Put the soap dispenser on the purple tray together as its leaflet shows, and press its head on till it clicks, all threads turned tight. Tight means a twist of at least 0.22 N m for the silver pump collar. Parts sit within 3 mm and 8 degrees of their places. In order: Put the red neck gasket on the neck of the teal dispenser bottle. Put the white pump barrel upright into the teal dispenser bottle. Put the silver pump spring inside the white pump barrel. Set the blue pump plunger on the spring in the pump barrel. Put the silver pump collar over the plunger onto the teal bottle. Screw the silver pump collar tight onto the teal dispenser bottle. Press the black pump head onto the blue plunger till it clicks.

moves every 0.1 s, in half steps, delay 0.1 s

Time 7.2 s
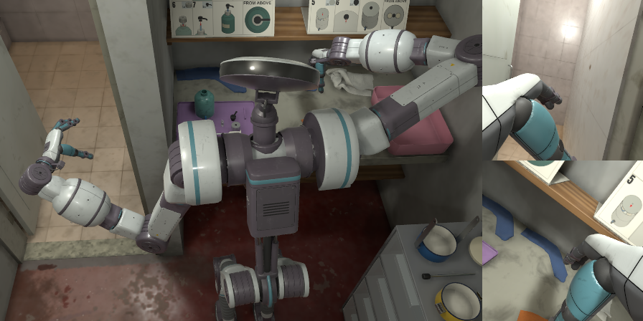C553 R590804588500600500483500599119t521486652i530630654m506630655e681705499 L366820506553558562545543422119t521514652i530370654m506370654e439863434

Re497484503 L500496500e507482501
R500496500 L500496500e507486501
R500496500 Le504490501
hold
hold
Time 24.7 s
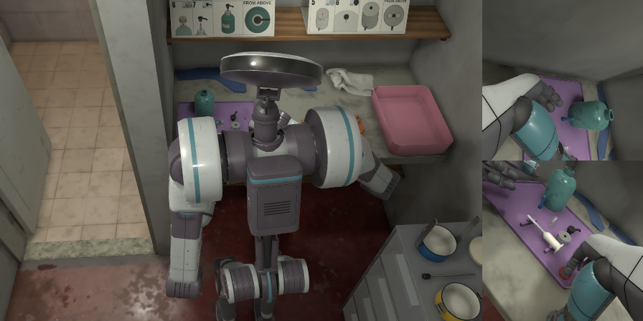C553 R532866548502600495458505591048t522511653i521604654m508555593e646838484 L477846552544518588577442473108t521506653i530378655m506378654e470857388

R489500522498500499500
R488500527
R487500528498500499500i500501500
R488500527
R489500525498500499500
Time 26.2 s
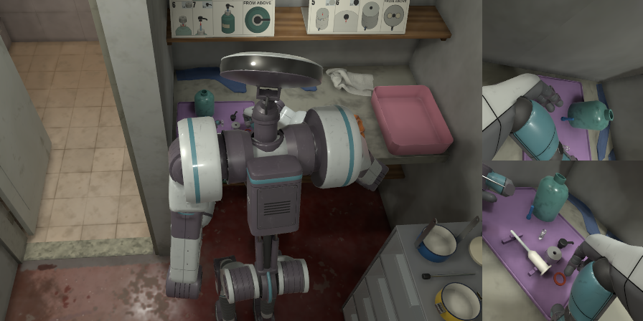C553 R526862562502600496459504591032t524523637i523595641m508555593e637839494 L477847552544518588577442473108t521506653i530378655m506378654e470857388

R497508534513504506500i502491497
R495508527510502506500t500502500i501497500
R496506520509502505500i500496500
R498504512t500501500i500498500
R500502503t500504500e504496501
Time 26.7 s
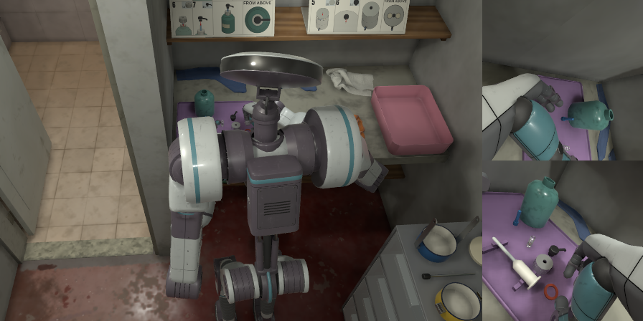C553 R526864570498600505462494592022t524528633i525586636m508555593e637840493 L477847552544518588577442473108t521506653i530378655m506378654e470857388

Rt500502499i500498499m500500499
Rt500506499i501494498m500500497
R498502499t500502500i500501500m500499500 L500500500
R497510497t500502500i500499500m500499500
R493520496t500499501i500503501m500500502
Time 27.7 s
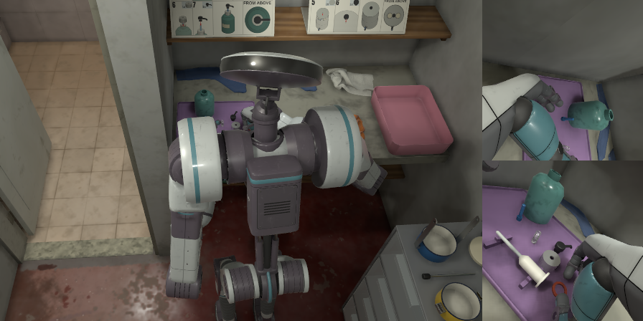C553 R524870570497600506462494592016t524533634i526584635m508554593e636842490 L477846552544518588577442473108t521506653i530378655m506378654e470857388

R500506500
Ri500495500
Ri501495500
Rt500497499i500498500
Rt500500499i500499500m500500499
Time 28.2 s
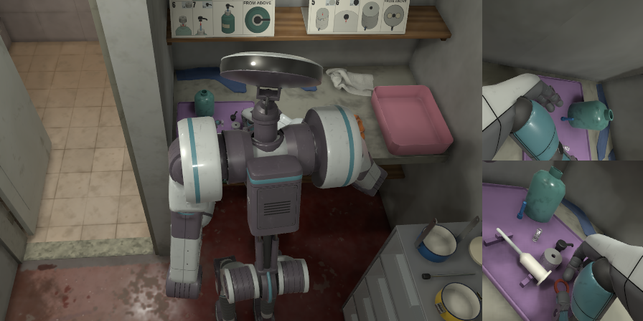C553 R524872570497600506462494592008t524537634i526577635m508554593e636842490 L477846552544518588577442473108t521506653i530378655m506378654e470857388

Rt500502499i500498499m500500497
R500500500t500501500i500501500m500500498
R500498500t500497500i499506500m500499500
Rt500494501i499509501m500500502
R499498502i499508500
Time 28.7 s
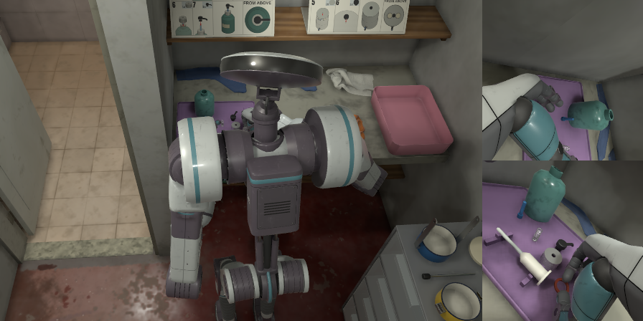C553 R524872570497600506462494592009t524536633i526578635m509554591e636842490 L477846552544518588577442473108t521506653i530378655m506378654e470857388

Rt500497500
R499500502
R499500502
hold
hold
R500502500497500497500
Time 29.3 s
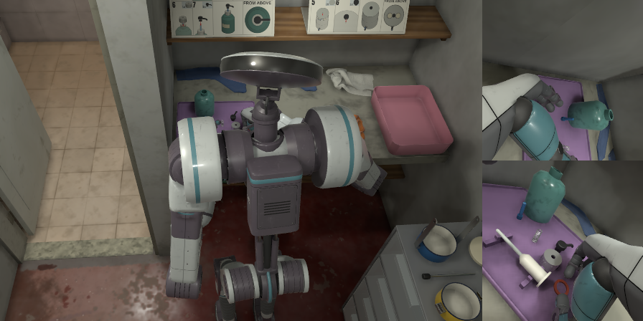C553 R524871570497600506462494592018t524532633i525586635m508554593e636842490 L477846552544518588577442473108t521506653i530378655m506378654e470857388

R497504500493500496500
R497504500
R499504502
hold
hold
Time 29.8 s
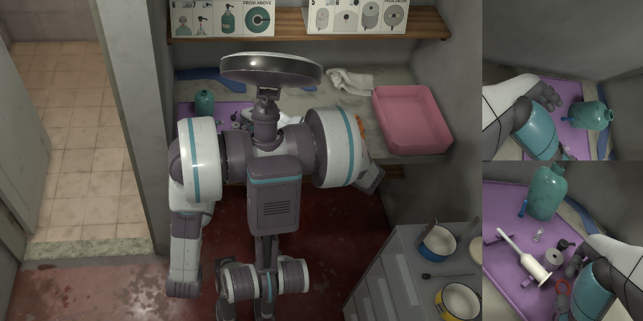C553 R523872570499600502462497592018t524532633i525585635m508554593e635842491 L477847552544518588577442473108t521506653i530378655m506378654e470857388

hold
Rt500501500i500499500
Rt500505500i500496500
hold
Ri500496500
Ri500496500
Ri501496500
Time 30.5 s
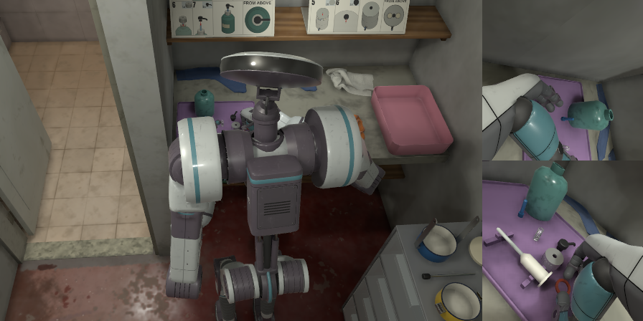C553 R523872570499600502462497592012t524536633i526582635m508554593e635842491 L477846552544518588577442473108t521506653i530378655m506378654e470857388

Rt500497500i500500501
Rt500500499i500499499m500500498
Rt500503499i500497499m500499496
hold
Rm500500496
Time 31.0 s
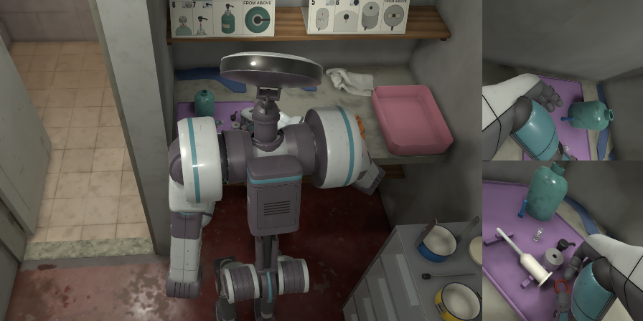C553 R523872570499600502462497592011t524535633i526579635m509554591e635842491 L477846552544518588577442473108t521506653i530378655m506378654e470857388

Ri500496499m500500496
Ri501496499m500500496
R500500500m500500496
R501486498500498500500
R500466500m500501497
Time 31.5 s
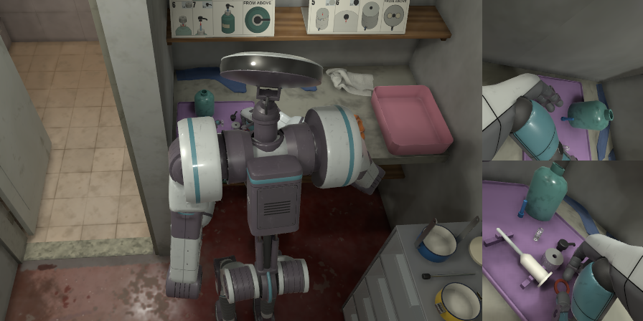C553 R523872570499600502462497592011t524535633i526579635m509554585e635842492 L477846552544518588577442473108t521506653i530378655m506378654e470857388

R495444506500494500500e500484531
R484432510500492500500e491482545
R465428523500490500500
R446432533498488499500
R433432543500486500500
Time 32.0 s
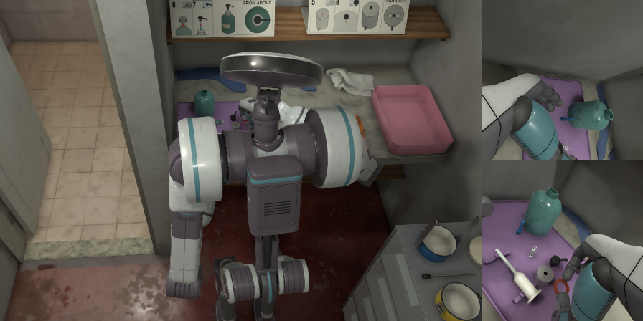C553 R520858572498600503456497590011t524535633i526579635m509555582e632839501 L477846552544518588577442473108t521506653i530378655m506378654e470857388

R426436545500486500500
R422444547500486500500
R419450550499484502500
R417458553499482502500
R415466555502480501500
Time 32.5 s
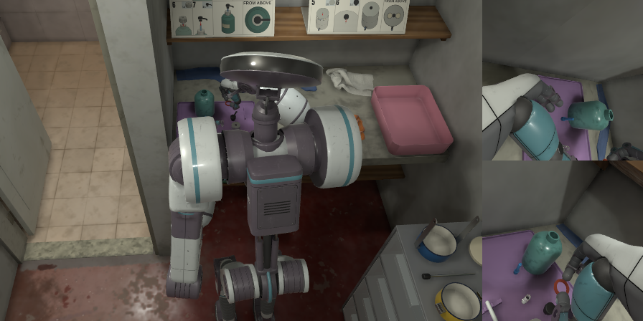C553 R499841585498600502444498583011t524535633i526579635m509555582e612834521 L477846552544518588577442473108t521506653i530378655m506378654e470857388

R418478551502480501500e434468551
R425486547502482501500e440468544
R442490535502488501500
R464494522500492503500
R485498508
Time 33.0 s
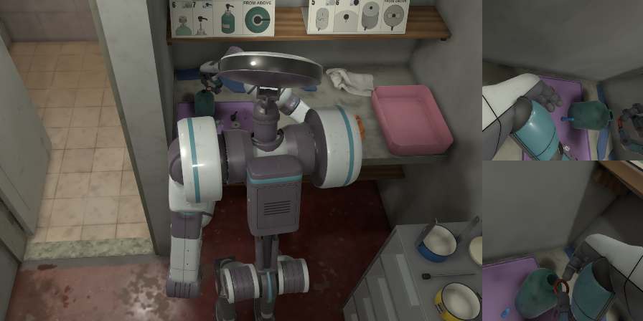C553 R479835598499600501431498573011t524535633i526579635m509555582e594825534 L477846552544518588577442473108t521506653i530378655m506378654e470857388

R497500503
R502500501502500501500
hold
R498502499
R494508495
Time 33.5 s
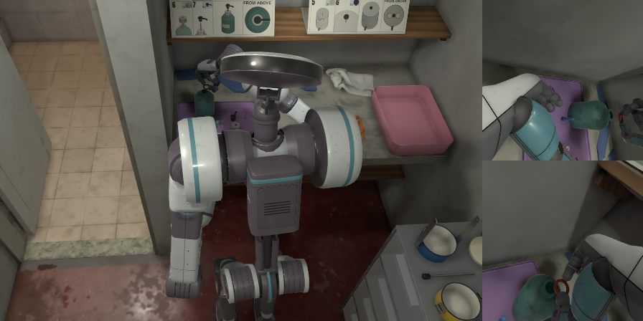C553 R477835599498600502430497571011t524535633i526579635m509555582e592825535 L477846552544518588577442473108t521506653i530378655m506378654e470857388

R489514491500500497500
R489516491
R490516494
R493514496
R497510497
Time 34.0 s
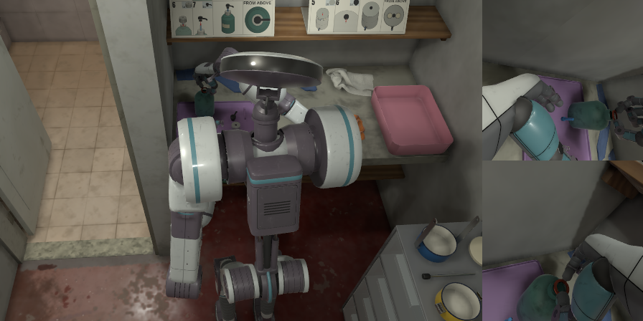C553 R474838598499600502430498571011t524535633i526579635m509555582e591826534 L477846552544518588577442473108t521506653i530378655m506378654e470857388

R500506500
hold
hold
hold
R500498500t501502499i500498499
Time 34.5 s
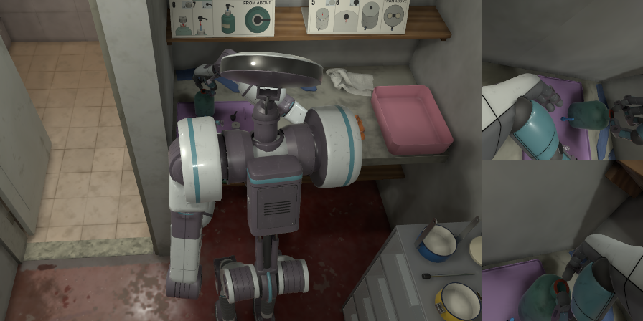C553 R474839598499600502430498571011t524535633i526579635m509555582e591827533 L477846552544518588577442473108t521506653i530378655m506378654e470857388

Rt500501500i500499500
R500498500t500499500i500501500
hold
Rt500498500i500502500
Rt500497500i499505500m500499505
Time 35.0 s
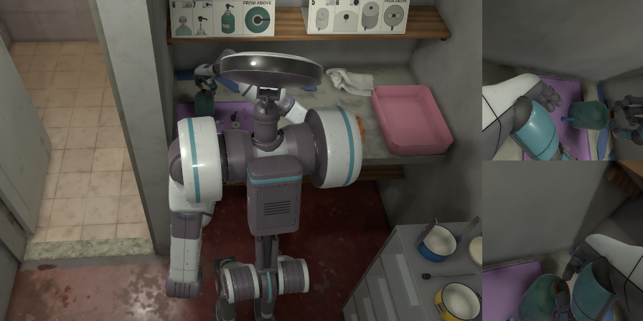C553 R474839598499600502430498571012t524534633i526580635m509555582e591827533 L477846552544518588577442473108t521506653i530378655m506378654e470857388

Rt500498500m500500507
Rm500500508
R500498500t500502500i500499500m500500507
R500486500t500502499i500497499m500500504
R503474497500502500500t500501500i500499500m500500502
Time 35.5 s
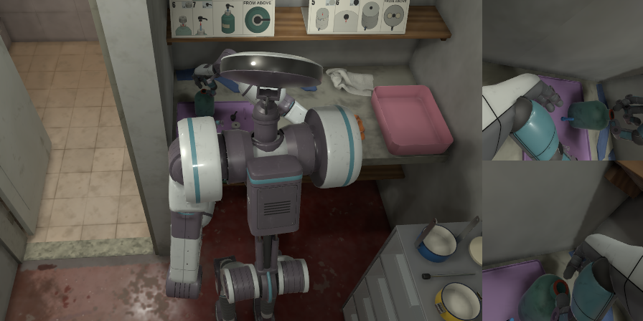C553 R474839597499600502430498571015t524533633i526583635m509554592e591827534 L477847552544518588577442473108t521506653i530378655m506378654e470857388

R517474480500512500500t500501500i500499500
R532484462502524501500t500503499i500497499m500500497
R545498449503532500500t500501500i500499500m500500501
R551510441503534500500i500501500m500500501
R553520440503534500500t500499501
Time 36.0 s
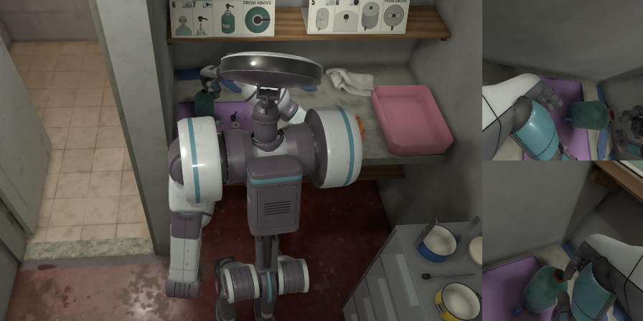C553 R482834589498600503445496583012t524535633i526581635m509554592e594830530 L477846552544518588577442473108t521506653i530378655m506378654e470857388

R553528440503536500500e534538450
R554542438503536500500e535538446
R554552438503534500500
R551562439500534500500
R549564442501532498500
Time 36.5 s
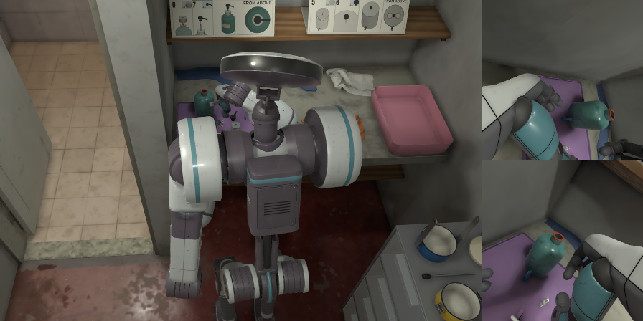C553 R496845573498600506474493596013t524534633i526582635m509554593e603841515 L477846552544518588577442473108t521506653i530378655m506378654e470857388

R542564449501528498500
R535556459503524500500
R523546475501518498500e515514463
R509534489501510498500e507506482
R501518498
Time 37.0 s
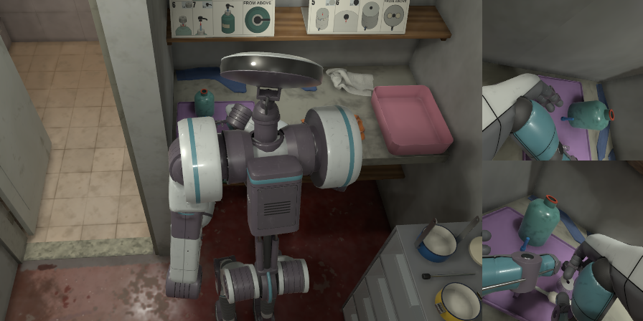C553 R505859562499600508496492600013t524534633i526582635m509554593e609849498 L477846552544518588577442473108t521506653i530378655m506378654e470857388

R501508498498502499500
R500500500
hold
hold
hold
R497512497501498506500
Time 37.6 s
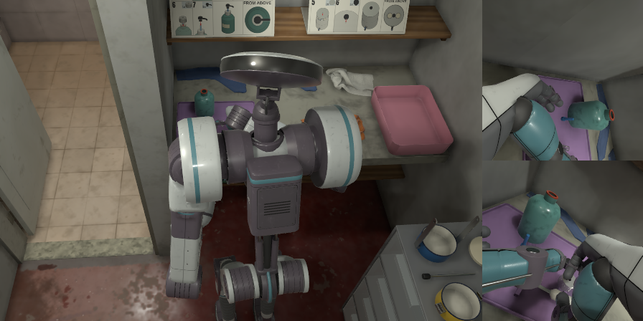C553 R505861562500600508498492600013t524534633i526582635m509554593e609849497 L477846552544518588577442473108t521506653i530378655m506378654e470857388

R493526496499498510500
R493532496499500510500
R491528498501500508500
R494526501
R499520502
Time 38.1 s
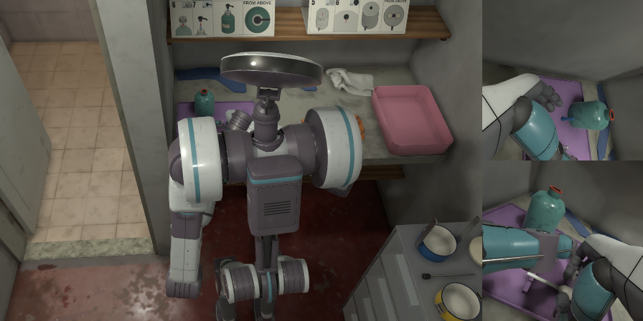C553 R503867561493599508497492600013t524534633i526582635m509554593e611851492 L477846552544518588577442473108t521506653i530378655m506378654e470857388

R503510500
R508504499500500497500
R513502500499500494500e508494509
R514500502499500494500
R517498501501500493500
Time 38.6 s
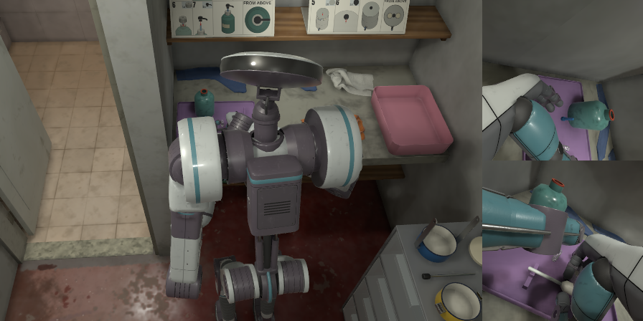C553 R504870561495600508497492600013t524534633i526582635m509554593e613851492 L477846552544518588577442473108t521506653i530378655m506378654e470857388

R517498501501500493500
R512500502
R507500501500502497500
hold
hold
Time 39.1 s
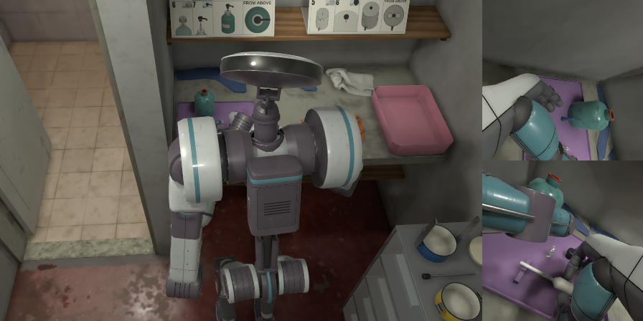C553 R508869562499600508497492600013t524534633i526582635m509554593e614850493 L477846552544518588577442473108t521506653i530378655m506378654e470857388

hold
Rt500504500i500497500
Rt500505500i500495500
hold
Ri501495500
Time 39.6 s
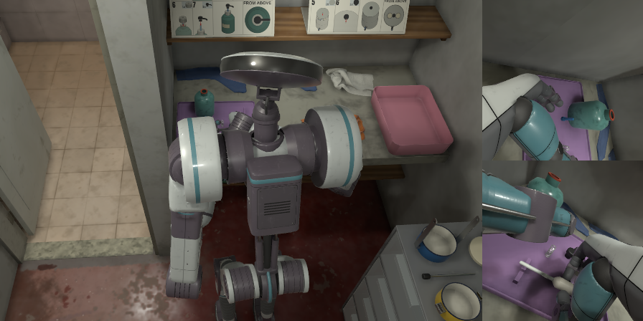C553 R508869562500600508498492600008t524538633i526579635m509554593e614850493 L477846552544518588577442473108t521506653i530378655m506378654e470857388

Ri501495500
Rt500501500i500498500
Rt500499499m500500499
Ri500499499m500500496
Rt500500499
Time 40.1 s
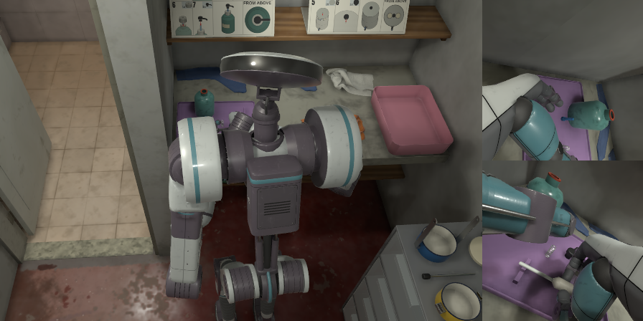C553 R508869562500600508498492600006t524538633i526576635m509554592e614850493 L477846552544518588577442473108t521506653i530378655m506378654e470857388

Rt500503499i500497499m500500496
Rm500500496
Rm500500496
Rm500500496
R499492502501498498500
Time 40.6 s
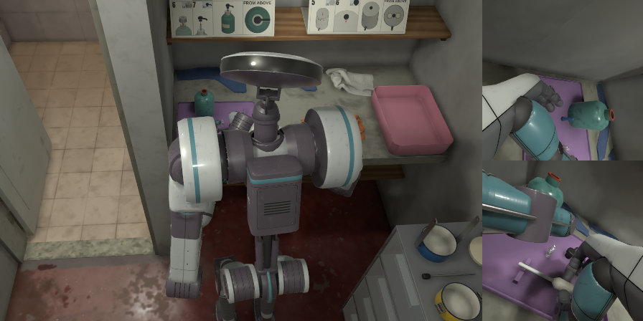C553 R508869562500600508498492600005t524539633i527575635m509554585e614850493 L477846552544518588577442473108t521506653i530378655m506378654e470857388

R497478503504496498500t501503499
R489462507511488496500
R478450513522478492500e506480539
R471444520530472489500
R468444523533468486500
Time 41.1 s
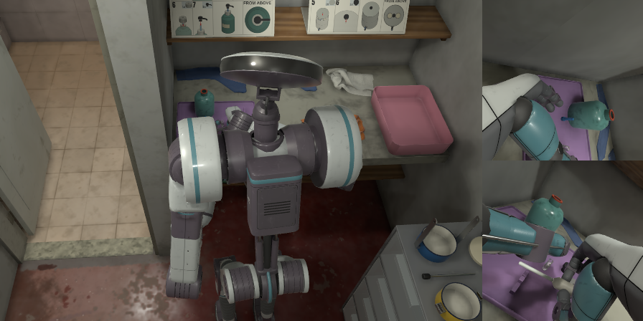C553 R505860564503598520485480597005t524539633i527575635m509554583e615848498 L477846552544518588577442473108t521506653i530378655m506378654e470857388

R470444524533468486500
R470444524531468487500e517466545
R468444523533466488500e521462546
R470444524533466488500e523462545
R472448524531468487500e522462542
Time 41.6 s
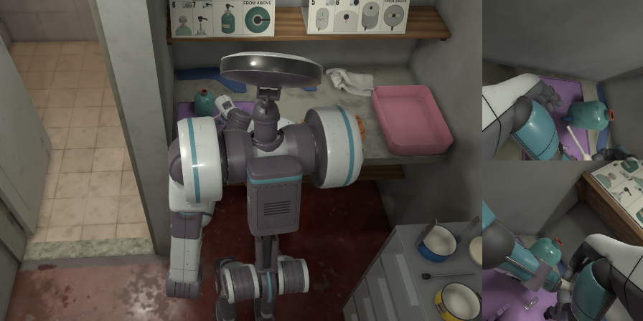C553 R496844572505586551453457577005t524539633i527575635m509554583e618839511 L477846552544518588577442473108t521506653i530378655m506378654e470857388

R472448524533468488500e524458540
R472450524533466488500i500497499
R474456522531466487500
R476462522534466487500
R478466523534466487500
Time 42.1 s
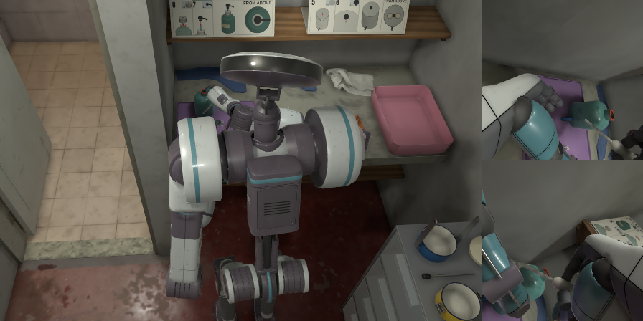C553 R489829580496565575428446543005t524539633i527575635m509554583e624828522 L477846552544518588577442473108t521506653i530378655m506378654e470857388

R478470523531466487500e534450531
R479472522531466487500e533450530
R482474522533466488500e532454524
R482480522533466488500e529456522
R484480523531466487500e524458518
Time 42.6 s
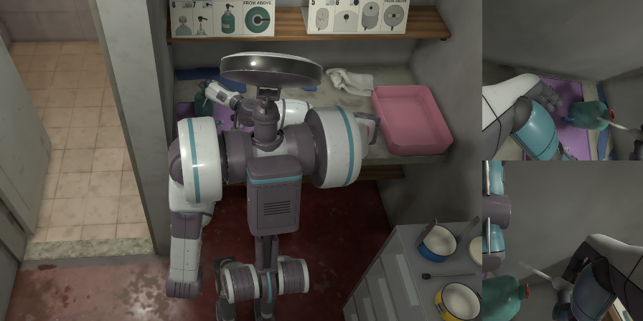C553 R482820586477541588414449501005t524539633i527575635m509554583e632816529 L477847552544518588577442473108t521506653i530378655m506378654e470857388

R484484523531466487500e521462515
R484484523531466487500
R484486523533466486500
R485484524533466486500
R485486524531466487500
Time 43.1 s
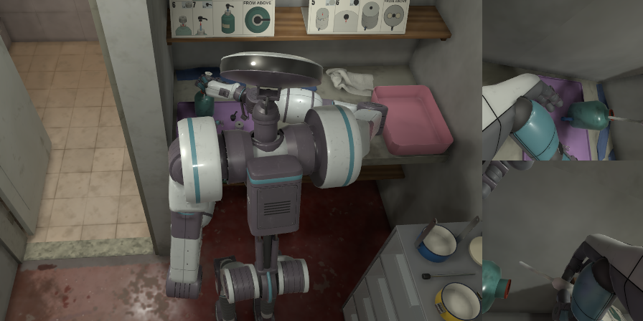C553 R476814592453517587414468460005t524539633i527575635m509554583e636806534 L477846552544518588577442473108t521506653i530378655m506378654e470857388

R484484526531466487500
R482488524533468486500
R486498520529474487500
R491512514519480493500
R498516506508488496500
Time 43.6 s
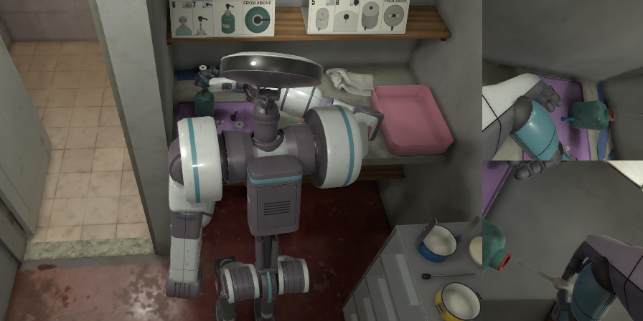C553 R471812597432501573427493432005t524539633i527575635m509554583e633811532 L477846552544518588577442473108t521506653i530378655m506378654e470857388

R499510502503496500500
hold
R500502500
hold
R502506501
R502518501
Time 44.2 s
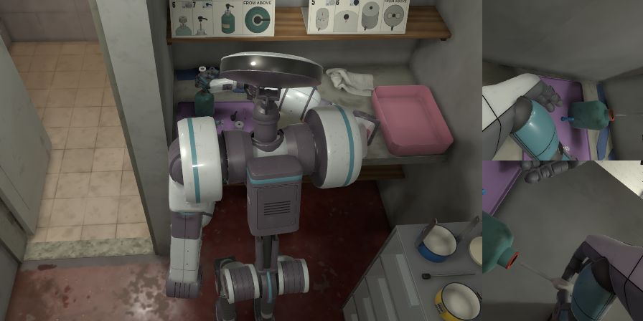C553 R471813597429500571429495429005t524539633i527575635m509554583e630816530 L477846552544518588577442473108t521506653i530378655m506378654e470857388

R500538503499500502500
R500556503
R500564500500500503500
R502556501
R500546500
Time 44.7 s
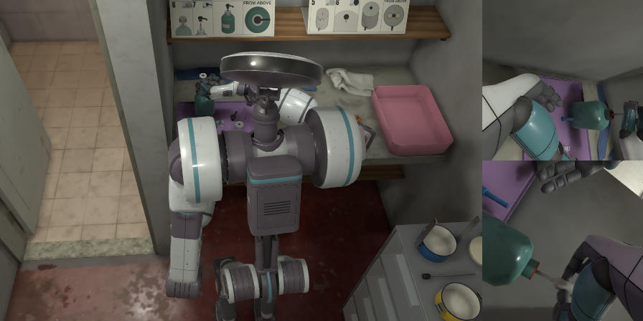C553 R471826598429499570430494429005t524539633i527575635m509554583e625828520 L477847552544518588577442473108t521506653i530378655m506378654e470857388

R500532500500502500500
R498526499
R500520500
R500514500
hold
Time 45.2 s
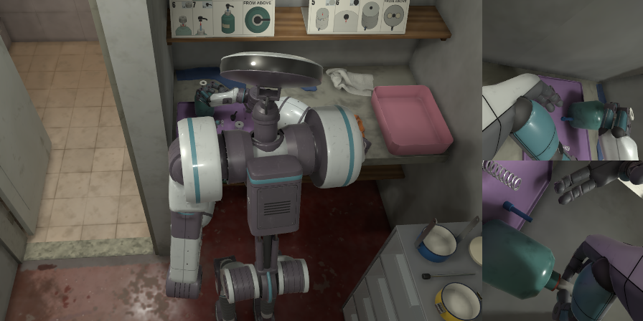C553 R471834598429499571429494430005t524539633i527575635m509554583e623832517 L477846552544518588577442473108t521506653i530378655m506378654e470857388

hold
Rt500501500
Ri500499500
R500498500t500499500i500501500
hold
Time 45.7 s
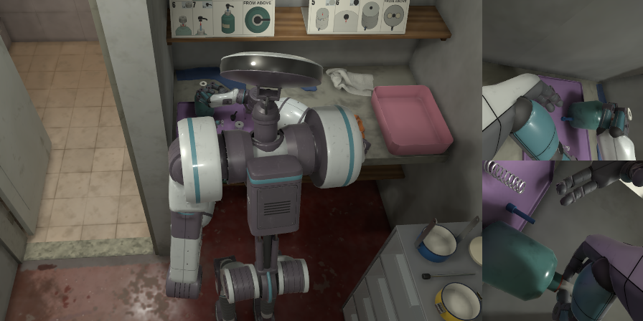C553 R471834598430499571429494430005t524539633i527575635m509554583e623833517 L477846552544518588577442473108t521506653i530378655m506378654e470857388

Rt500499500i500501500
Rt500499500i500501500
Rt500497500i499503500
Rt500493500i499508499m500500503
Rt500492501i499510500m500500506
